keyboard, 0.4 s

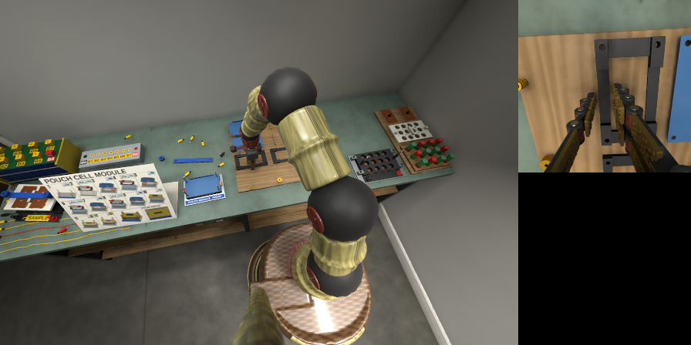R -35 910 503, 0 100 0, -20 0 98, 25. Camera 942, 0 89 45, 100 0 0

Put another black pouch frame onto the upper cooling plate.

> s1 x16
